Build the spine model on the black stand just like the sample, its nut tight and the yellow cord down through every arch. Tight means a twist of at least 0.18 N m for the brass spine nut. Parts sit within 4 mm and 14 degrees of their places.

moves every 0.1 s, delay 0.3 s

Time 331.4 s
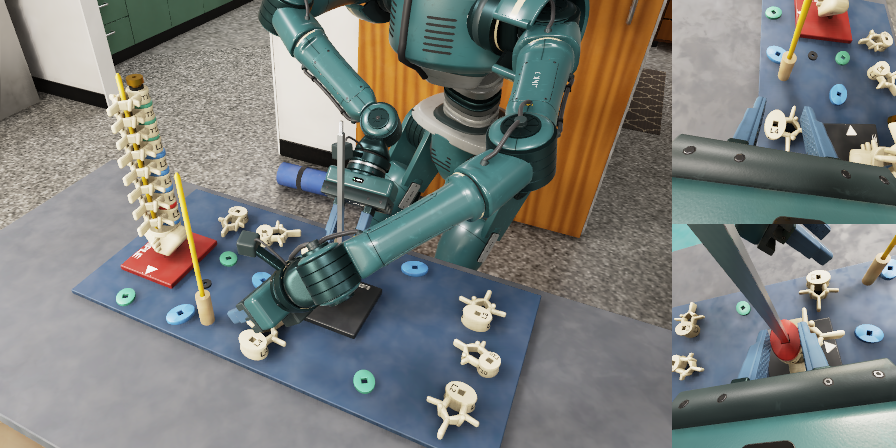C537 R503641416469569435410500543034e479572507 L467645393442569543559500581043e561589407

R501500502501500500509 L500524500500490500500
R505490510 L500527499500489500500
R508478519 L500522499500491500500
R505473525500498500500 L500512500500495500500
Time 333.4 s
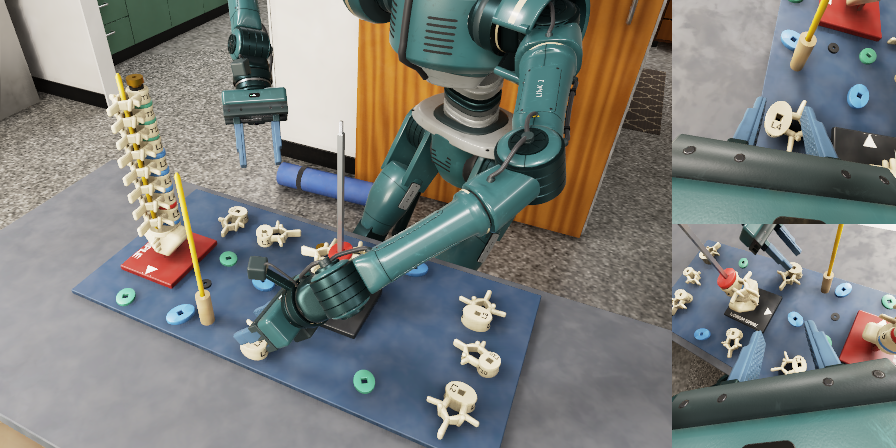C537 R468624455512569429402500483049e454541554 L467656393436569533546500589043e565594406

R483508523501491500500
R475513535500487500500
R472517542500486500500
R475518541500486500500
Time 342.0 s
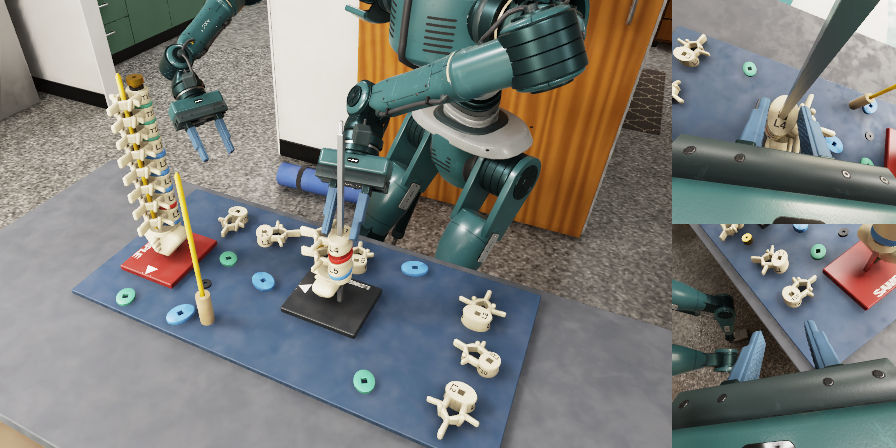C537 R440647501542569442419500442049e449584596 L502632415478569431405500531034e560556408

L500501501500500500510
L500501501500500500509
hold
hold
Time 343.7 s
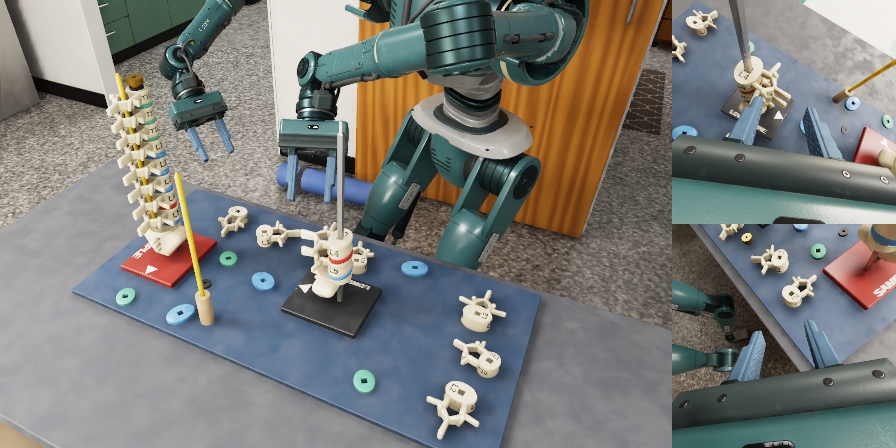C537 R440647501542569442419500442049e449583596 L486628433498569428400501503049e533561426

L479541492500485501500
L483542490499486500500
L489537490499488500500
L493529492500491501500
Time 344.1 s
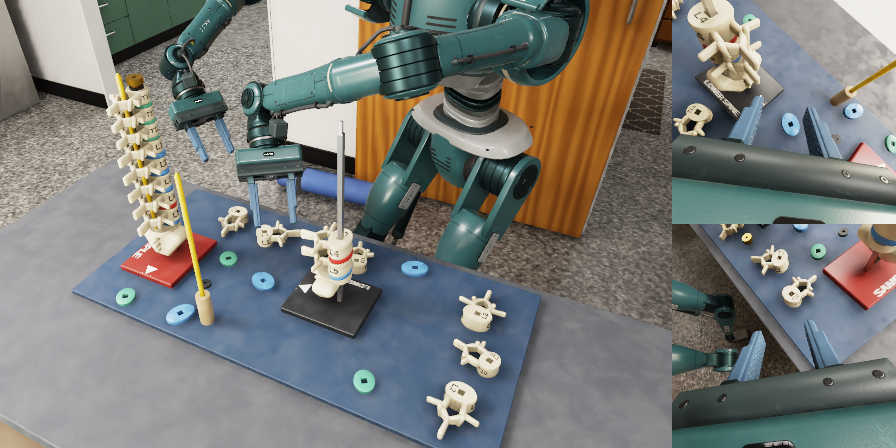C537 R440647501542569442419500442049e449583596 L473643432516570430402500478049e522576438

L497516494500496501500
hold
hold
hold
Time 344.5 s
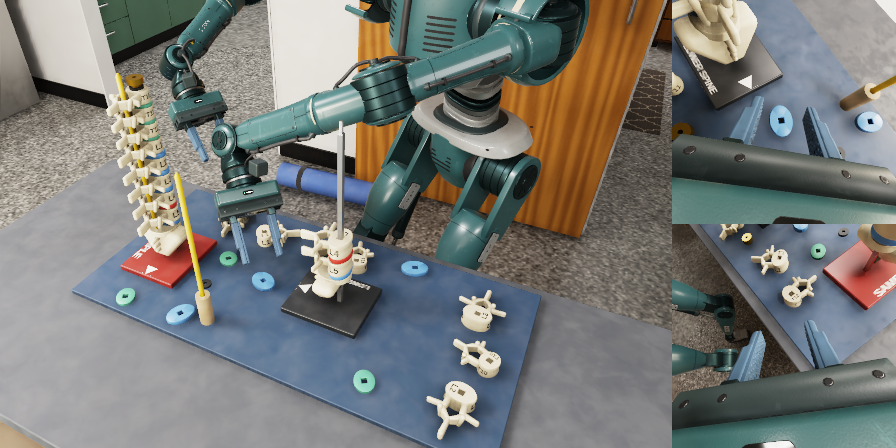C537 R440647501542569442419500442049e449583596 L469658429528570434408501462049e519588447

L500509499500498500500
L500518499500496500500
L500521500500497500500
L500519500
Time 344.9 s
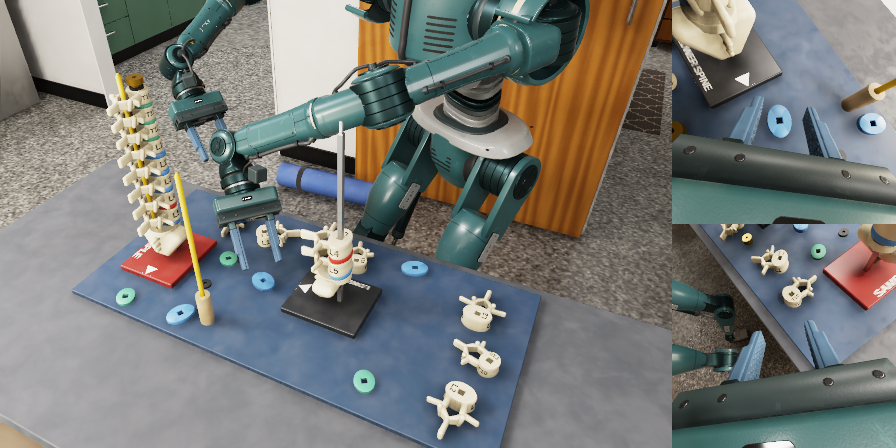C537 R440647501542569442419500442049e449583596 L469658428527569433407500462049e519588447

L500515500
L500510499
L500505500
hold
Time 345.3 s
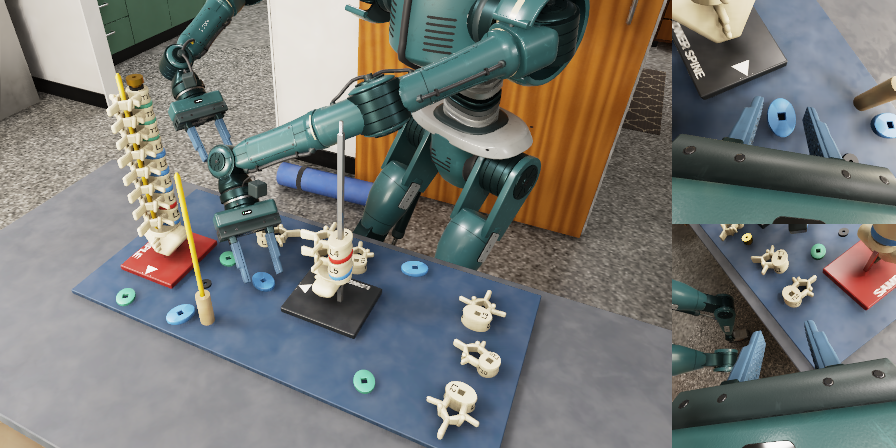C537 R440647501542569442419500442049e449583596 L469666428530569435409500458049e518595452

hold
hold
L500503500501500500478
hold
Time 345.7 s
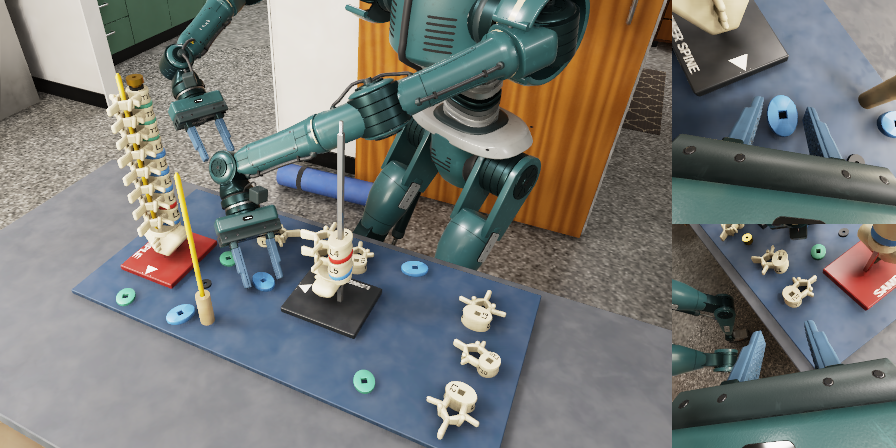C537 R440647501542569442419500442049e449583596 L469668428530569434409500458049e518597454

hold
hold
hold
hold
L501495501500500500492
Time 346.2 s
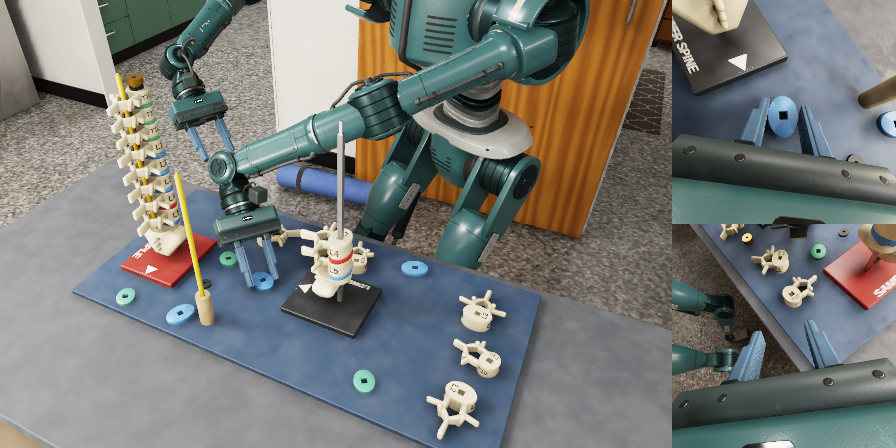C537 R440647501542569442419500442049e449583596 L469668428530569434409500458034e518597454

L501481500
L501465499500504500500
L503455500501510500500
L506450502501514500500
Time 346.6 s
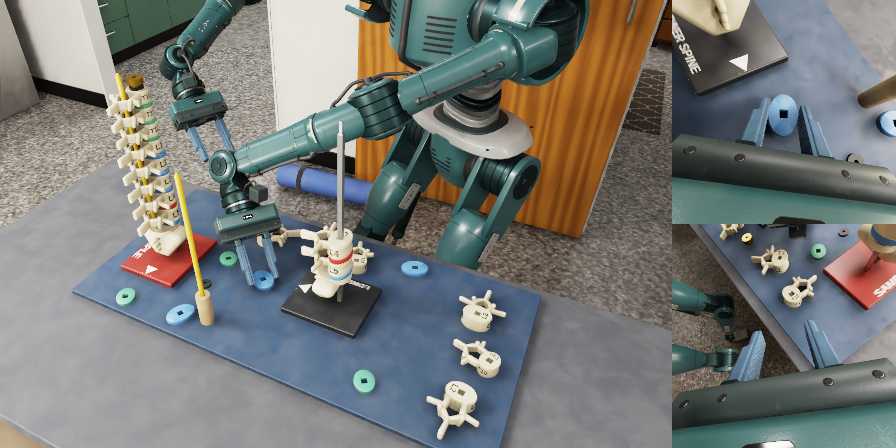C537 R440647501542569442419500442049e449583596 L469665428530569434409499459034e518594451

Re500501500 L510449503500516499500e514452470
L514450505500517499500
L517452507500517499500
L520453507500517499500
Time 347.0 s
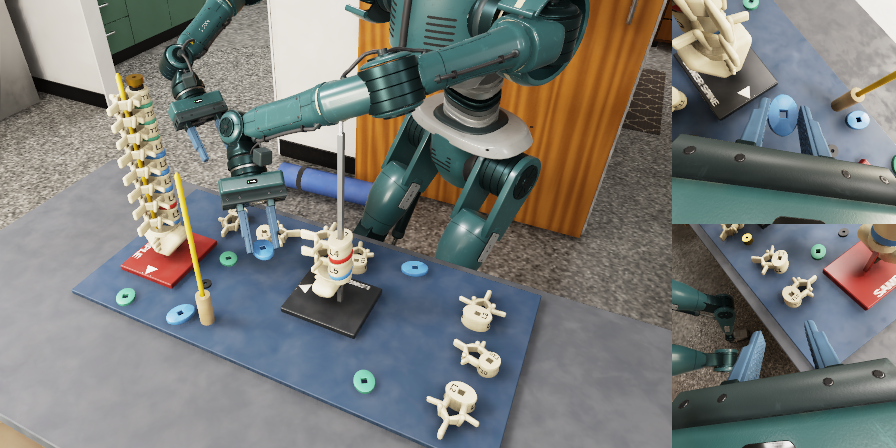C537 R440647501542569442419500442049e449583596 L471647429518570431403499474034e521580440

L522454507500517499500
L523455506500516500500
L524455505500516500500
L526456503500517499500
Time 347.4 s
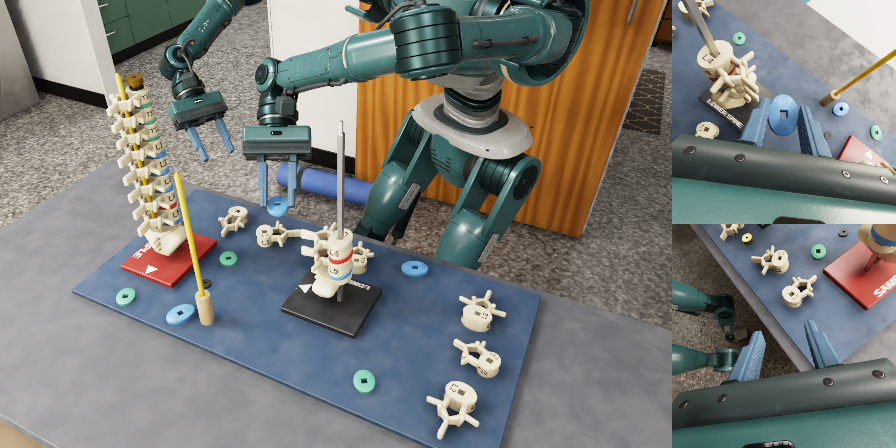C537 R440647501542569442419500442049e449584596 L480624432497570428400500504034e533557426

L527456501500518499500e543469484
L527457498500518499500
L527457495500517499500
L526458491500517500500
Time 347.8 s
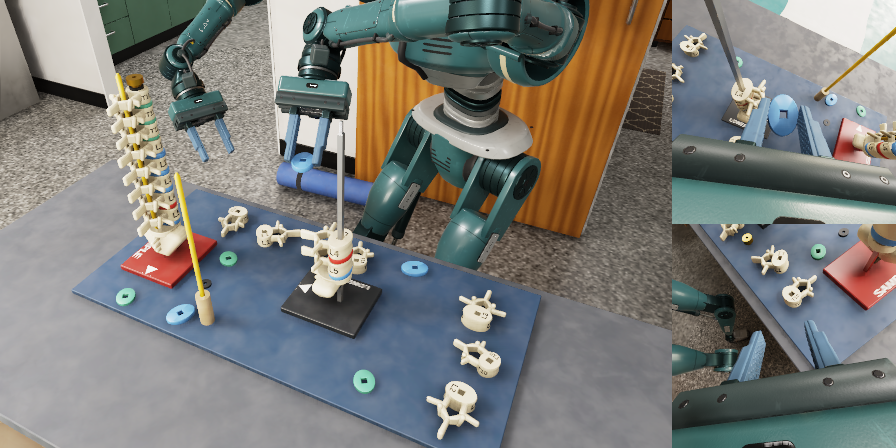C537 R440647501542569442419500442049e449584596 L491604434478569431405500530034e550543418

L526458487500518500500
L524462485500517500500
L519469485500513500500
L512480489499509500500
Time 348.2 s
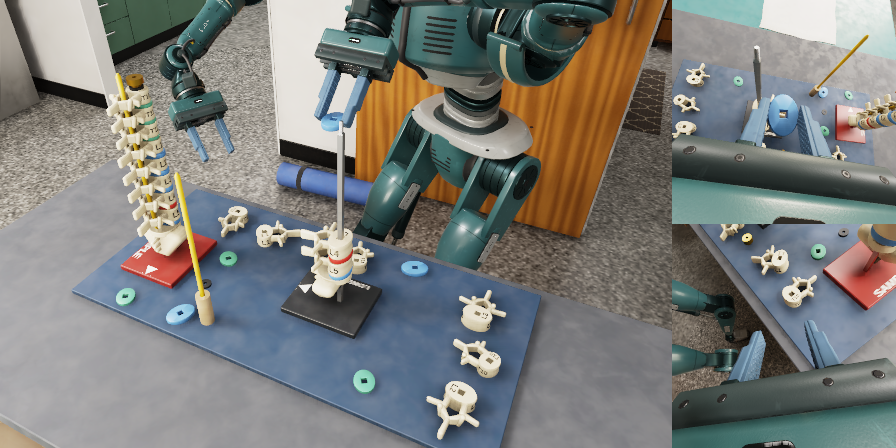C537 R440647501542569442419500442049e449584596 L503586430461569440416500554034e576538410

L505491495e516501500
hold
hold
hold
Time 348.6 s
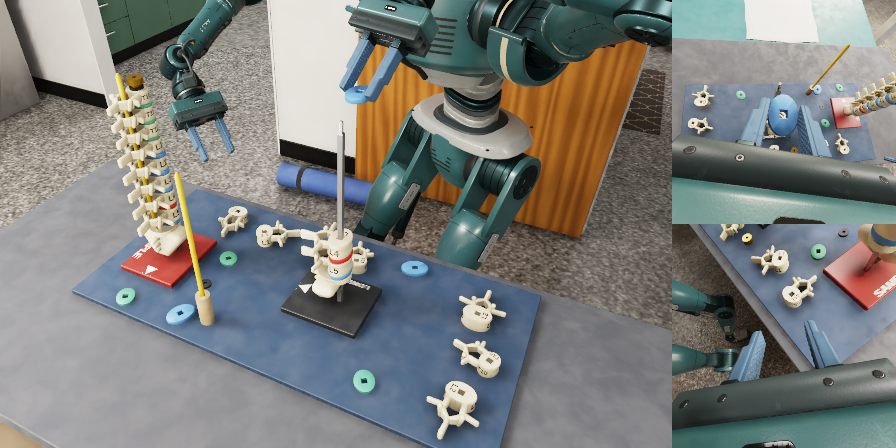C537 R440647501542569442419500442049e449584596 L509577426452569446425500566034e592541408

L493501489500497500500
L487502478500495500500
L486503476500494500500
L488504480500495500500
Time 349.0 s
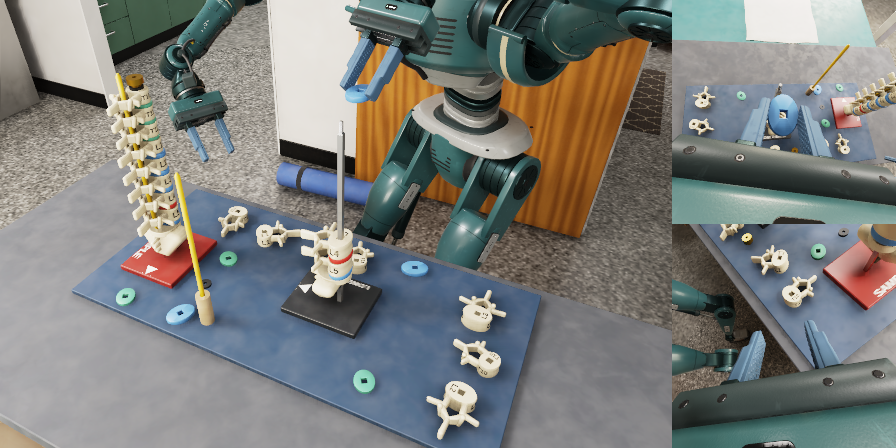C537 R440647501542569442419500442049e449584596 L508577424453569445424500565034e591541408

L493505488
L498508496500499500500
L500511500
L500515501
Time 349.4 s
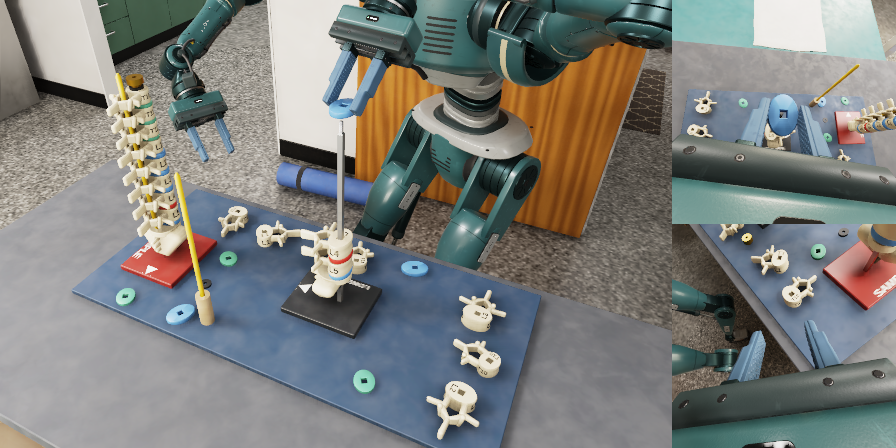C537 R440647501542569442419500442049e449584596 L503578416457570442419500559034e589542407

L500520500
L500525500e498506497
L500534500e496509496
L500543501e492514495
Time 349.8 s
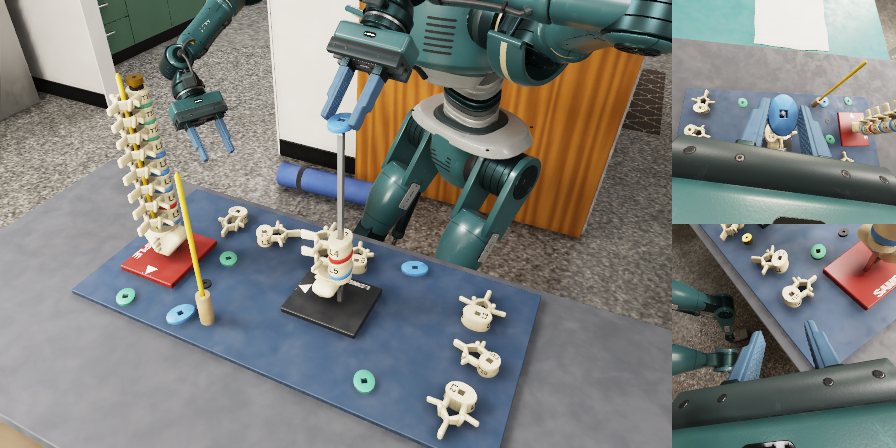C537 R440647501542569442419500442049e449584596 L502585416458569442419500559034e588545406

L500547501e491518494
Re499497499 L501548501e490519494
L501548501e489520495
L500548501e488521495
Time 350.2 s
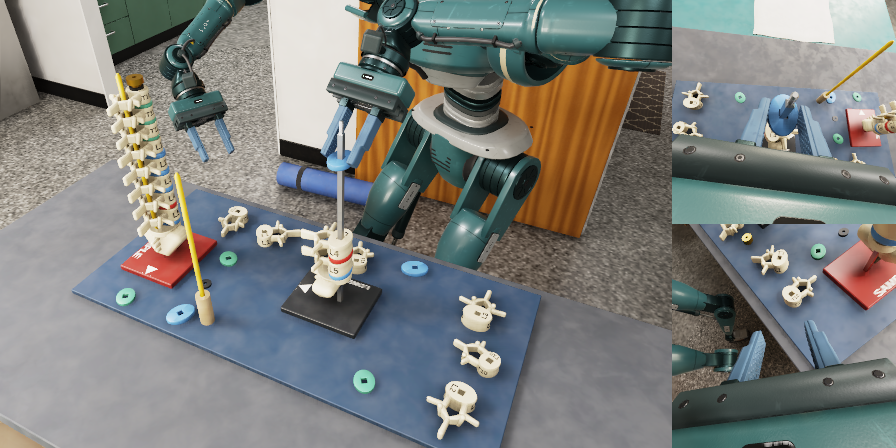C537 R440647501542569442419500442049e449584596 L502602415458569441419500559034e584551404

L500544501e489520496
L501538501e489518498
L501527501501501500500e494512499
L500517501
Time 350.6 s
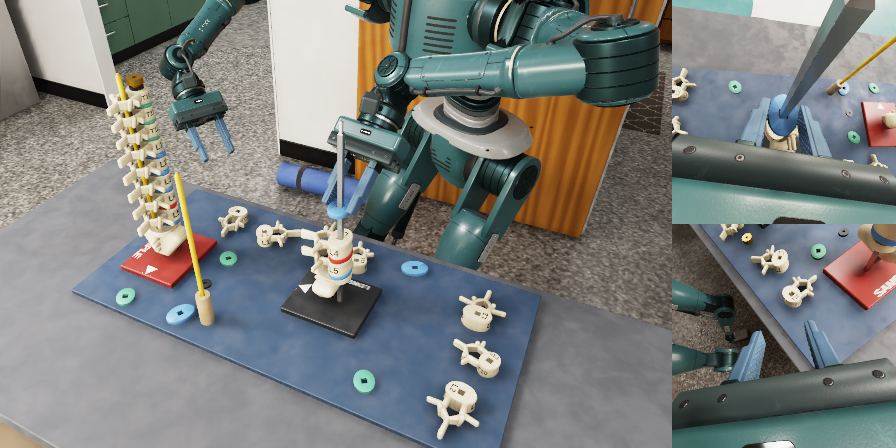C537 R440647501542569442419500442049e449583596 L502622415458569441419500559034e579560402

L501508501
hold
hold
L501501501500500499510
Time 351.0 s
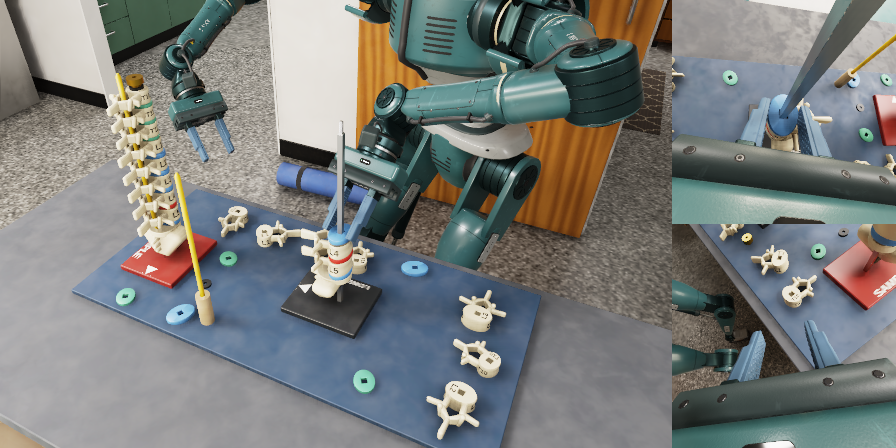C537 R440647501542569442419500442049e449583596 L502631415457569442419500559034e577563402

hold
hold
hold
L503493504
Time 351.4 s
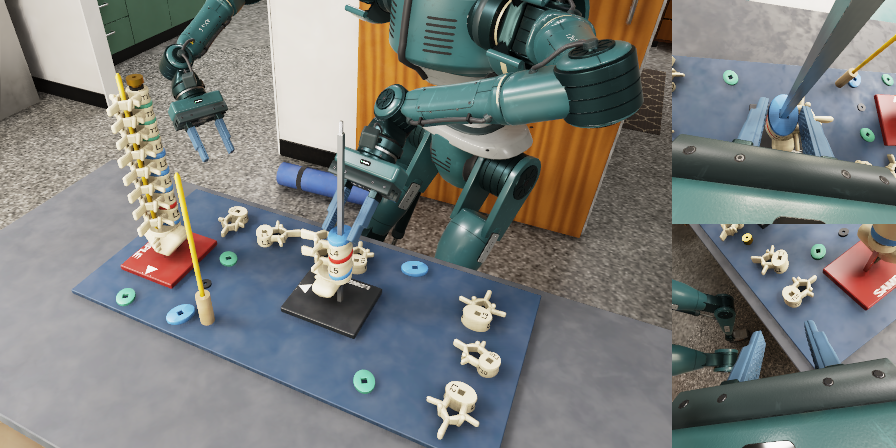C537 R440647501542569442419500442049e449583596 L502631416457569442420500559044e577564402

L509482513
L513475518500502500500
L513476517500505500500
L509483509500510500500
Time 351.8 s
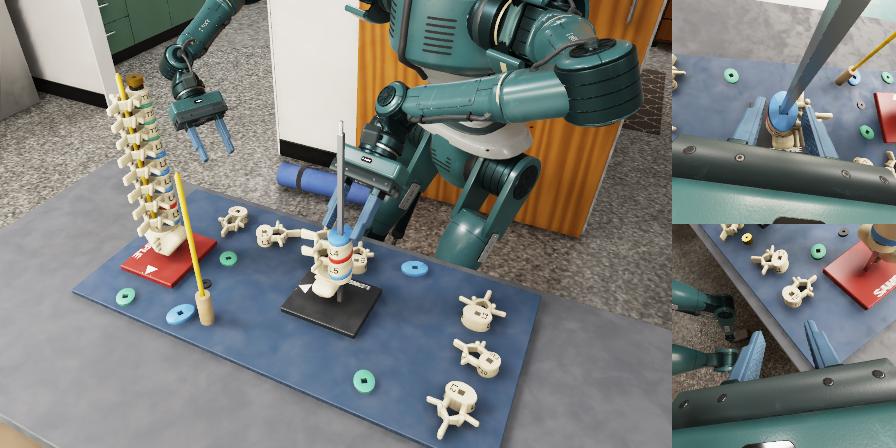C537 R440647501542569442419500442049e449583596 L504628418457569442420500559044e578562402

L502492499500515500500e534498498
L498499493500518500500e539503499
L497502492500519500500e541509500
L498502493500519500500e541517502
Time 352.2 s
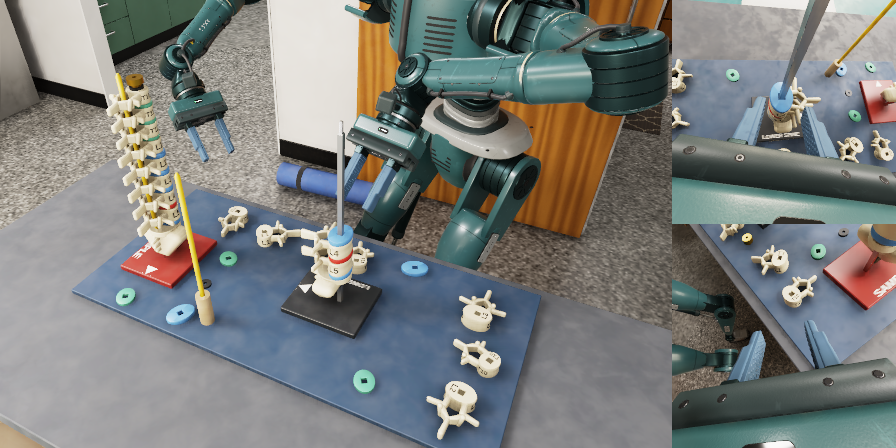C537 R440647501542569442419500442049e449583596 L508620422449569449429500570044e588560402

L499502494500519500500
L500503494500519500517
L501503494500519500500
L502504495500519500500
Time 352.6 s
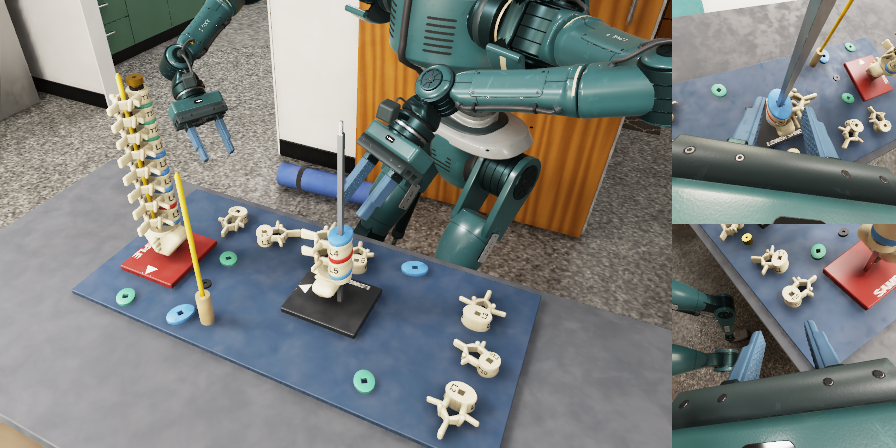C537 R440647501542569442419500442049e449583596 L507621419437570465452500588044e604565402

L503505495500519500500
L504505495500519500500
L504505496500519500500
L505505497500519500500e513509504
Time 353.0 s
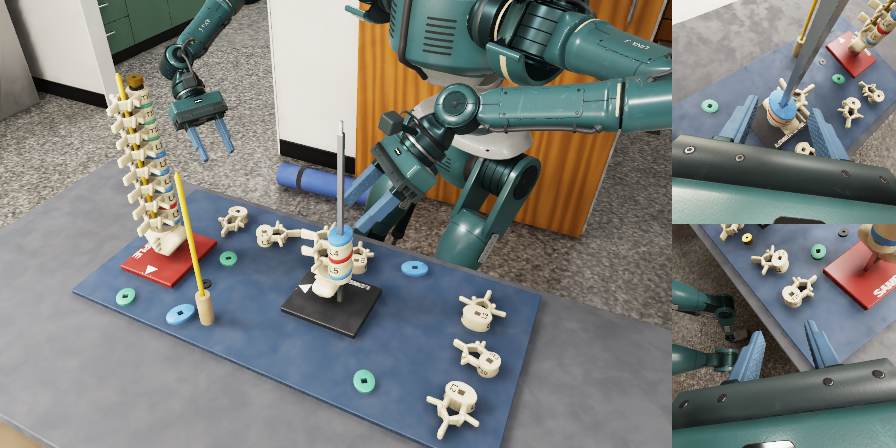C537 R440647501542569442419500442049e449583596 L507623417430570482475500597061e614568405

L506506497500519500500
L508507497500519500500
L508507497500520500500
L509507498500520500500
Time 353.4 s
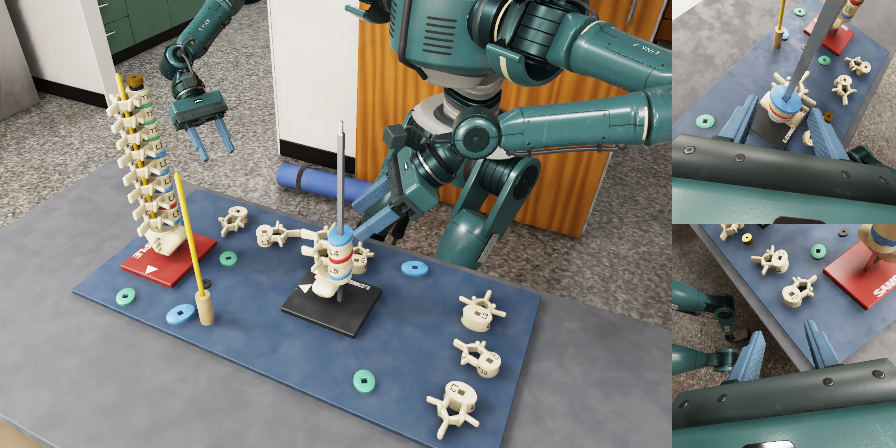C537 R440647501542569442419500442049e449583596 L510625415428570505507500600061e622572408

L509507499500519500500
L510508500500519500500
L511508500500520500500
L512508500500520500500
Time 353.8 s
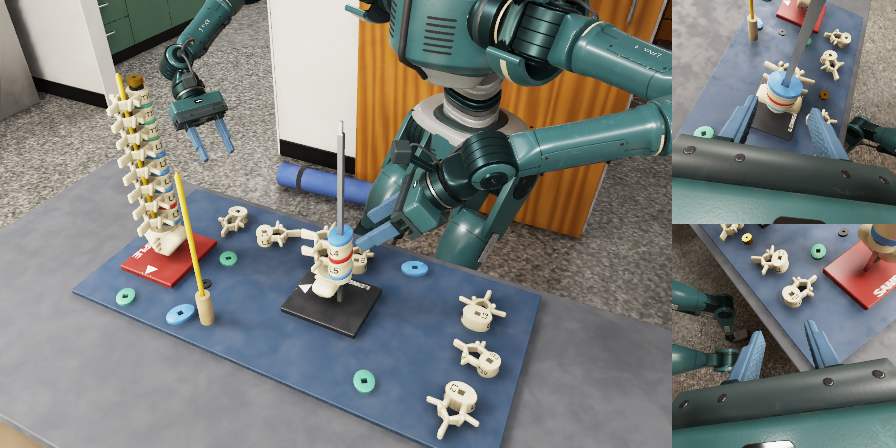C537 R440647501542569442419500442049e449583596 L513628414433569525535500594061e623573408

L513509500500519500500
L513510500500519500500
L514510499500519500500
L515510499500519500500
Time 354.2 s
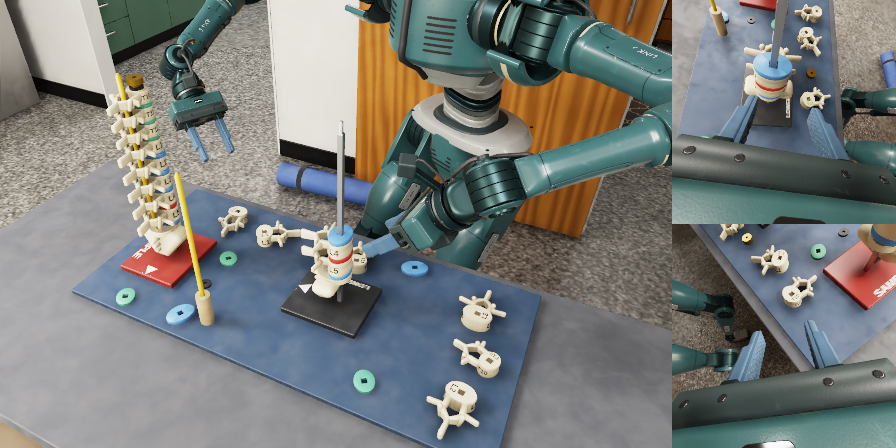C537 R440647501542569442419500442049e449583596 L519632414443569544560500580061e620573407

L516510500500519500500
L516511500500519500500
L517511499500519499500
L518511499500519499500
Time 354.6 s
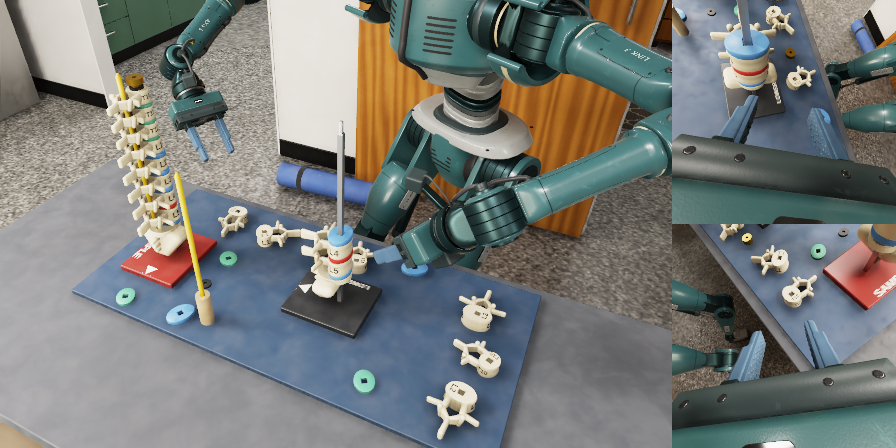C537 R440647501542569442419500442049e449583596 L524635414455569557578500562061e617574405

L519512499500519500500e487500495
L519512499500519500500e487499496
L519512499500519500500e488500497
L520512498500519500500e488502497
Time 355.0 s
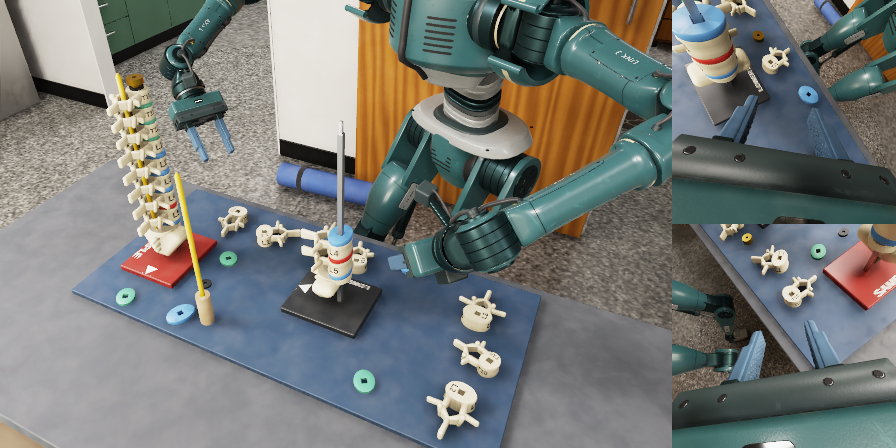C537 R440647501542569442419500442049e449583596 L532640413473569567593500537061e611575404

L521512498500519499500e487501497
L521513498500519499500e488502498
L521513497500519500500
L521513496500519500500
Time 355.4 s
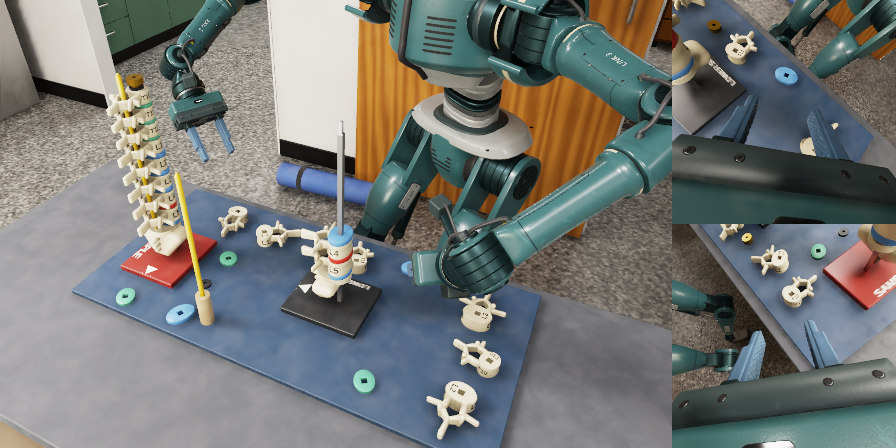C537 R440647501542569442419500442049e449583596 L541646413496569572600500506061e604575402

L521512495500519500500
L521512494500519500500
L521512493500519500500
L519511493500517500500
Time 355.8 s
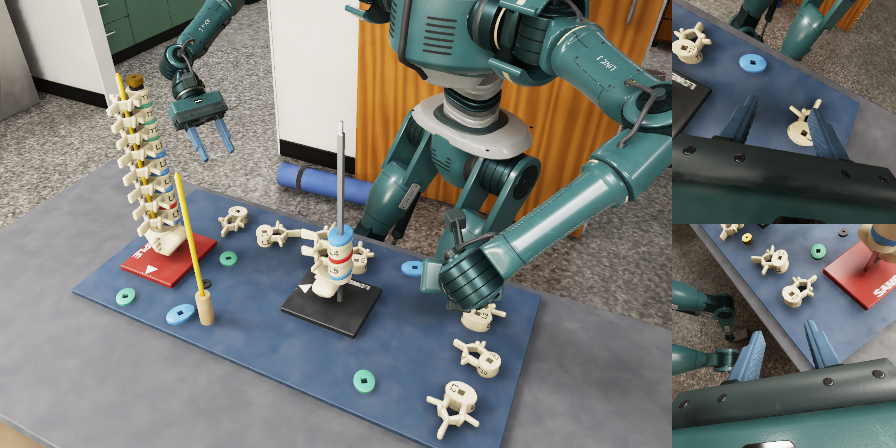C537 R440647501542569442419500442049e449583596 L550651411514569571598500481061e601576401

L516509493500514500500
L511506495500510499500
L505503498
L501500500499501500500
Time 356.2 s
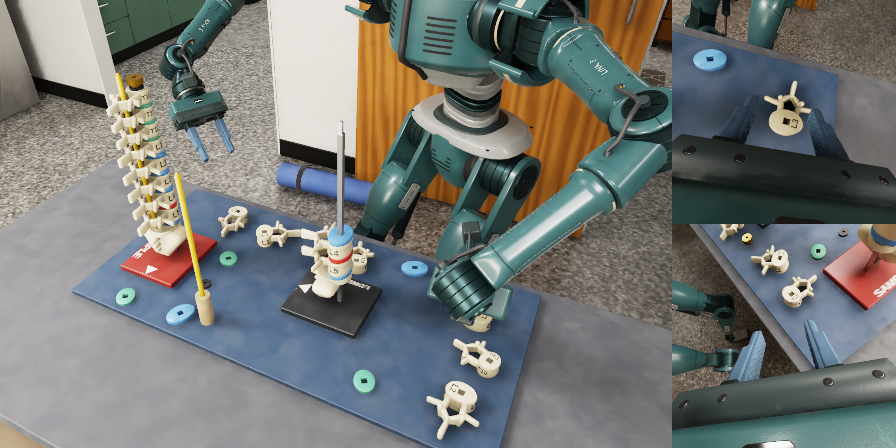C537 R440647501542569442419500442049e449583596 L559656408533569564588501453061e597578401

hold
hold
L498511500
L497521501500499500500
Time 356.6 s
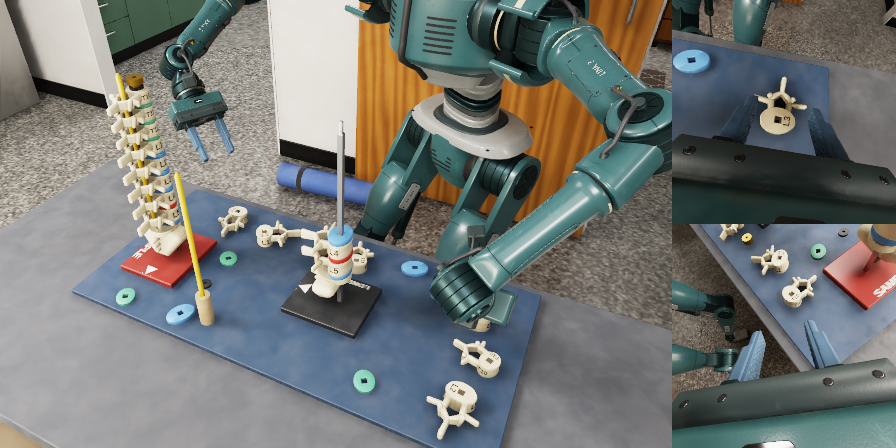C537 R440647501542569442419500442049e449583596 L560657407536570562586500450061e597578401

L498521501
L500514500
hold
L500502500
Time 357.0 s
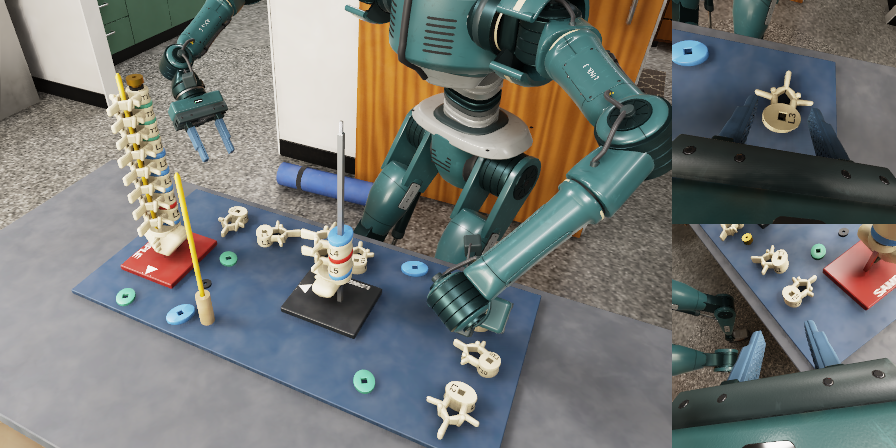C537 R440647501542569442419500442049e449583596 L560663408536569563587500450061e594580401

hold
hold
L500500500500500500477
hold
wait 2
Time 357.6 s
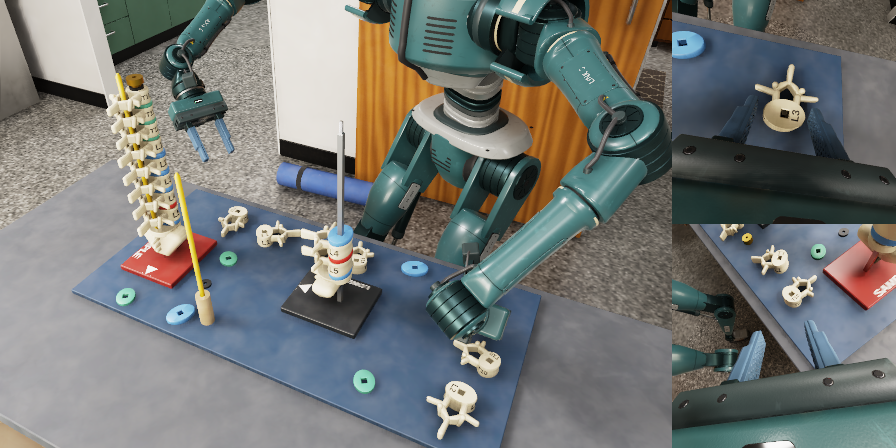C537 R440647501542569442419500442049e449583596 L559665408536570562587500450061e593582401

hold
hold
L500497500
L500485500
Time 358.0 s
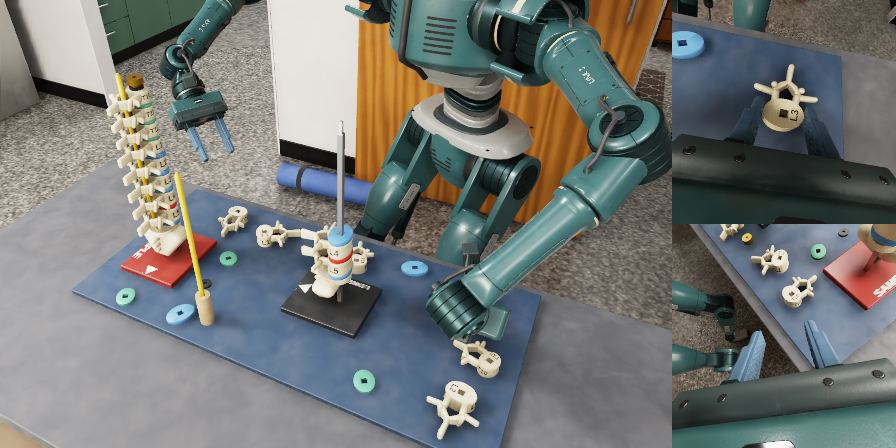C537 R440647501542569442419500442049e449583596 L559665408536570562587500450047e593582401

L498471500500499500500
L490463502500492500500
L481460504500486500500
L477458505501483500500
L475457505501482500500
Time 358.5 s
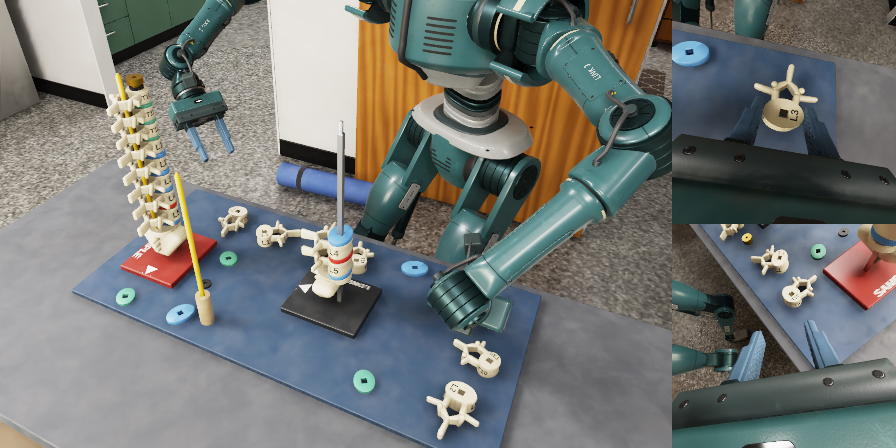C537 R440647501542569442419500442049e449583596 L559657408534570563588500452047e598578401

L475456504500481500500
L476455504500481500500
L477455504500481500500
L477455503500481500500
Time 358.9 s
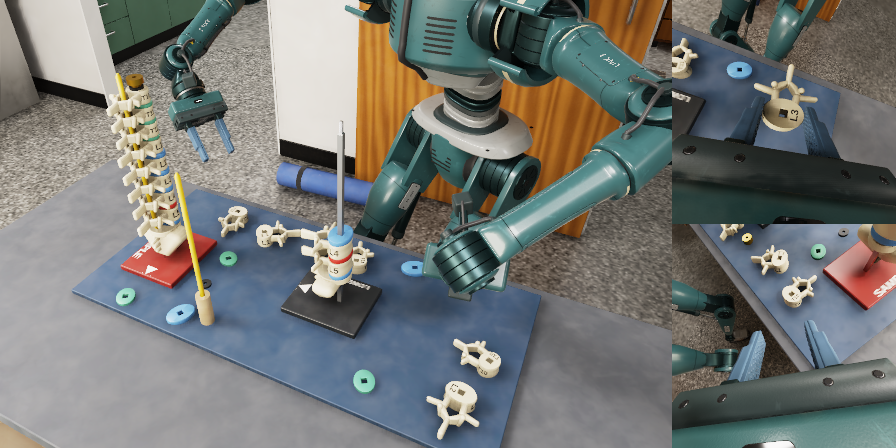C537 R440647501542569442419500442049e449583596 L549639410517570570597500476047e603574402

L478456503501481500500
L480458503501481500500e509490503
L481460504500482500500
L482461504500482500500
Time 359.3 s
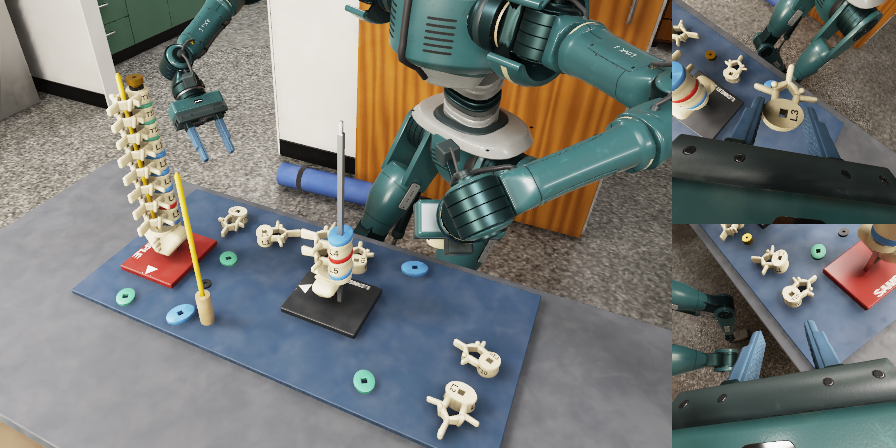C537 R440647501542569442419500442049e449583596 L540621411499570571600500501047e607571403

L484464503500481500500
L485467503500481501500
L486469503500481501500
L487471503500481500500
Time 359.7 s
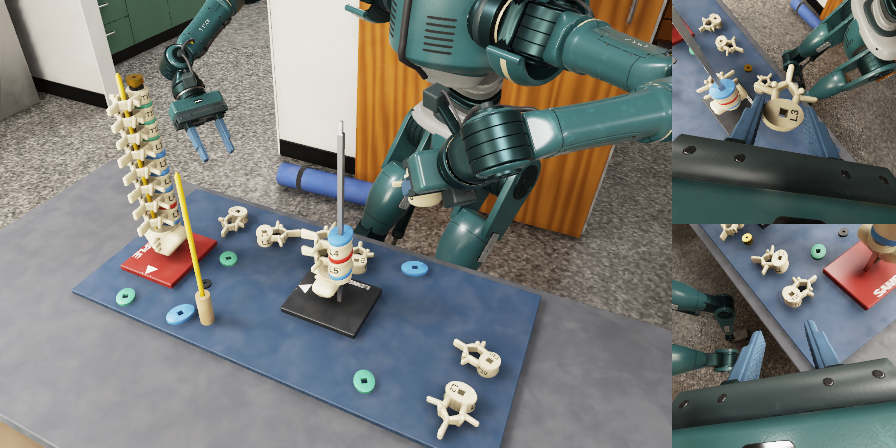C537 R440647501542569442419500442049e449583596 L532603413479570569596500529047e612567404

L489473503500481500500
L490475504500482500500
L491478504500482500500
L491480503500481501500
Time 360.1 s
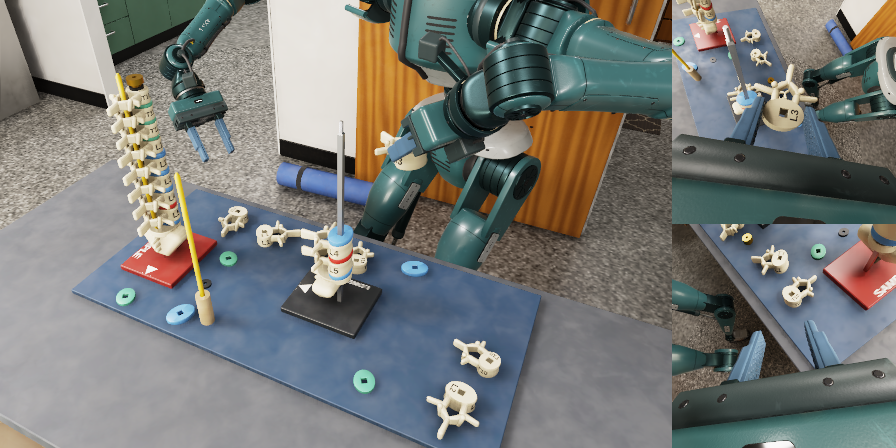C537 R440647501542569442419500442049e449583596 L525588415458570558581500558047e617566406

L492482503500481501500
L494484503500482500500
L496487503500485500500
L497491502500488501500
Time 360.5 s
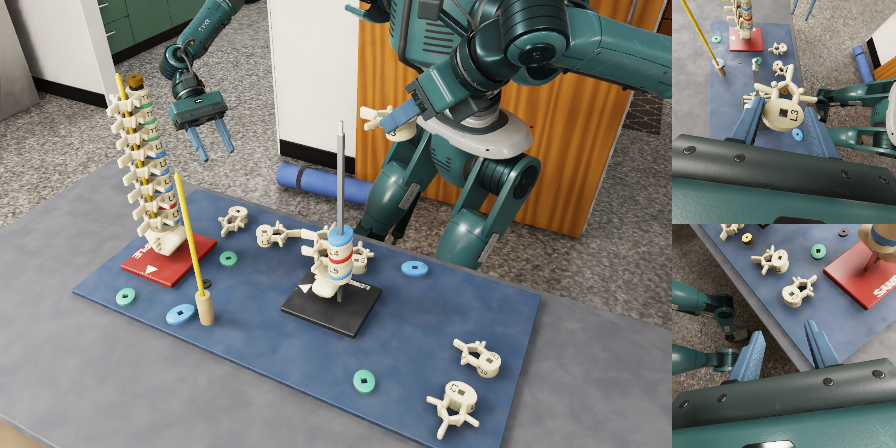C537 R440647501542569442419500442049e449583596 L521580416445570547565500576047e620566407

L498496501
L499498500500498500500
hold
hold
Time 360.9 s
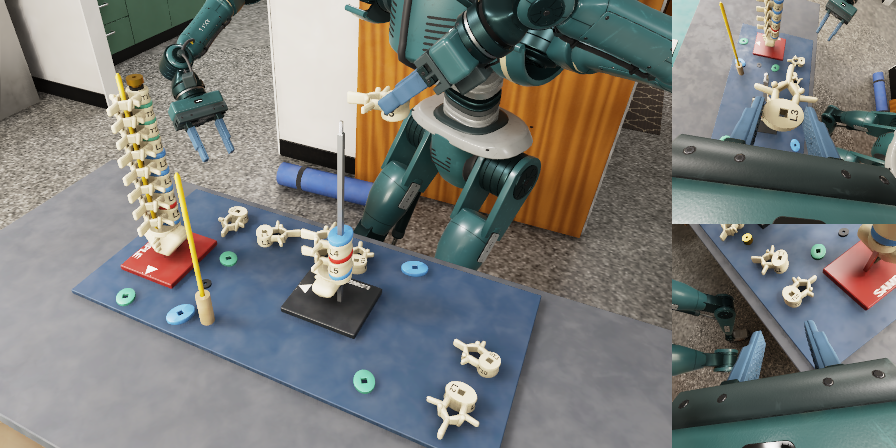C537 R440647501542569442419500442049e449583596 L519574417435569532544500590047e622566408

L487501501
L474501501e482485494
L467501501
L468500501
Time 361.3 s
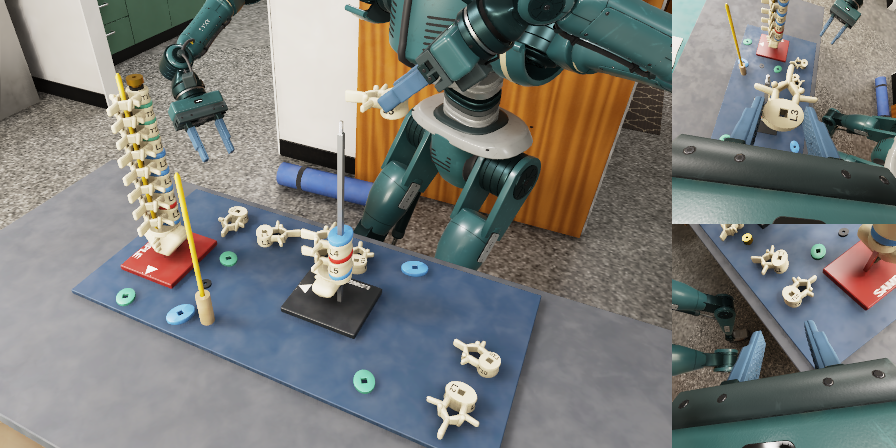C537 R440647501542569442419500442049e449583596 L519573417435569531544500590047e622566408

L475503500
L483504500
L491507500
L497510500
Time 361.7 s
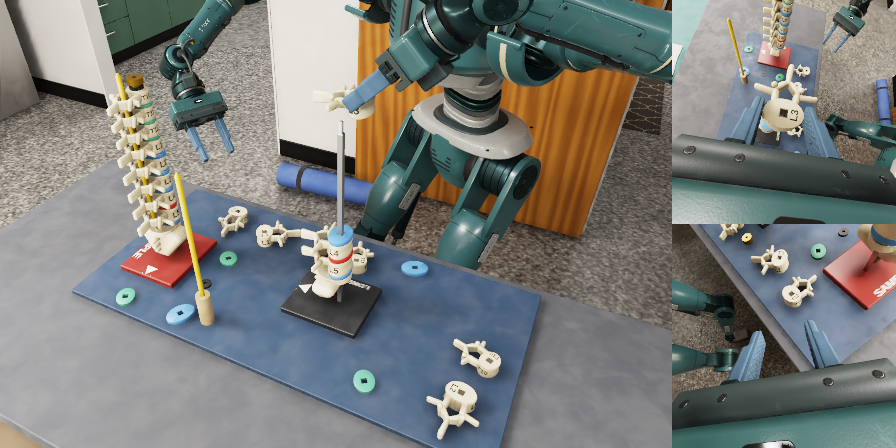C537 R440647501542569442419500442049e449583596 L505574418436570532544500590047e610559405

L500515500
L501521500
L501529500
L500536500
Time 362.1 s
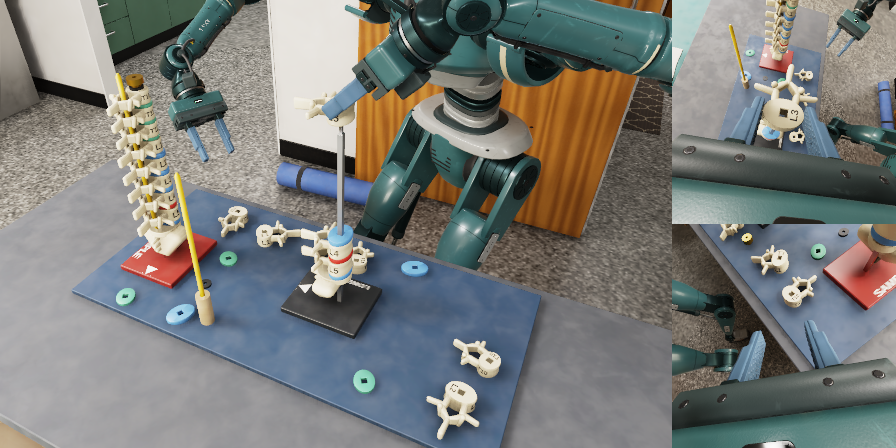C537 R440647501542569442419500442049e449583596 L502577418435569531544500590047e609559405

L500543500500501500500
L500549499
L500551500e501510499
L500550500e499508499
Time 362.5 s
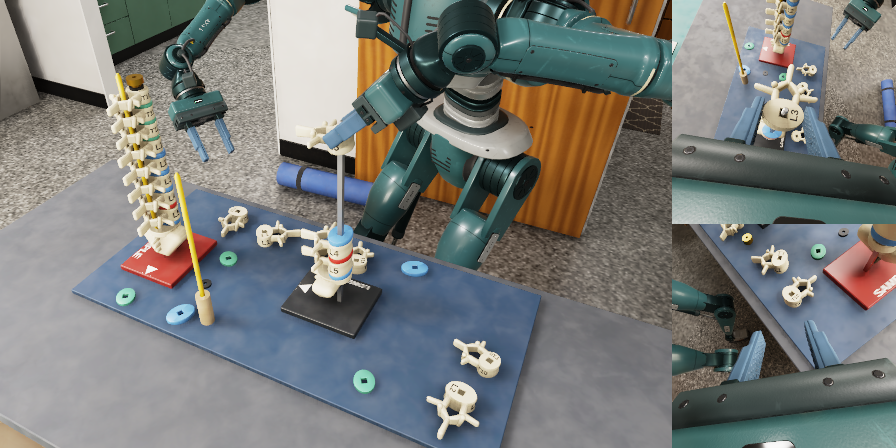C537 R440647501542569442419500442049e449583596 L502591418435569532544500590047e611564404

L500547500e499507499
L500542500
L500530500
L501518500
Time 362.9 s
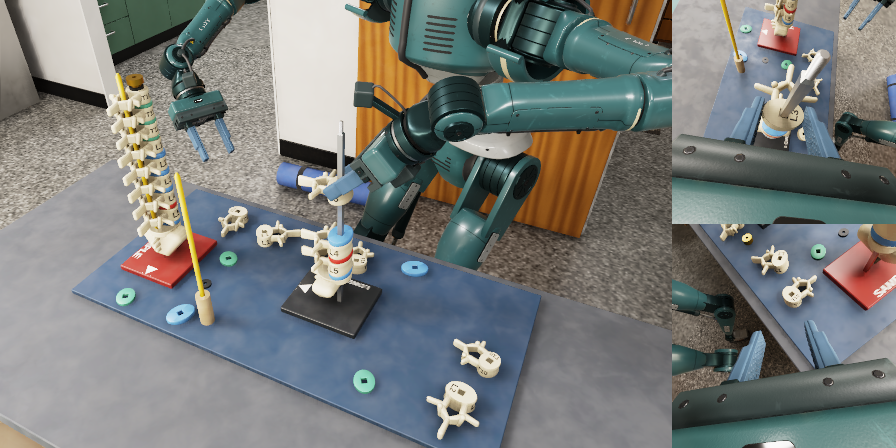C537 R440647501542569442419500442049e449583596 L501613417435569532544500590047e611569404

L501509500
hold
hold
L500501499500500500510
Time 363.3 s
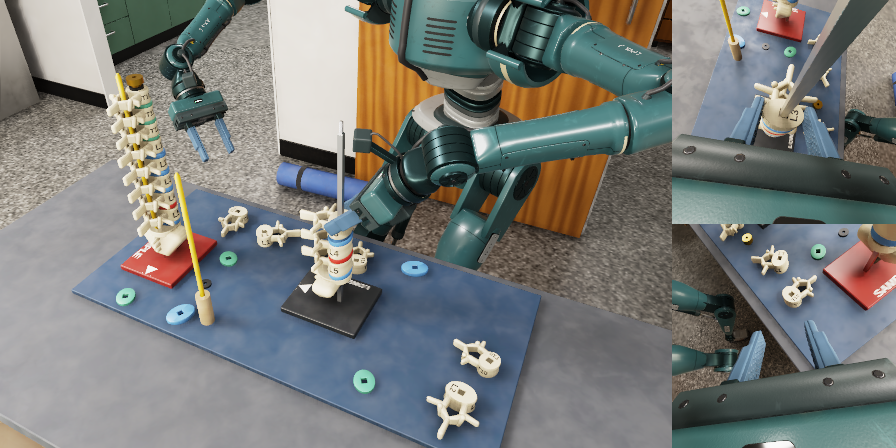C537 R440647501542569442419500442049e449583596 L501625417435569532544500590047e610571403

L500501499500500500508
hold
hold
L505494498
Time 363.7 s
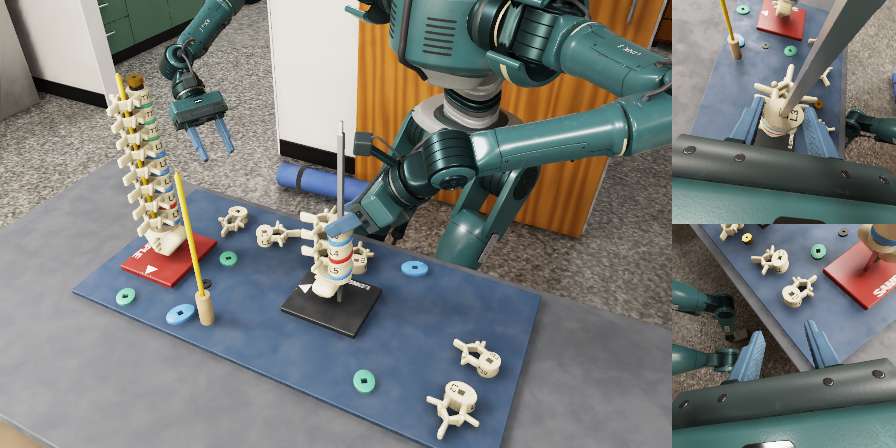C537 R440647501542569442419500442049e449583596 L501625417435569532544500590054e610571403

L514483493
L522478489500502500500
L526480488500505500500
L524491491500509499507
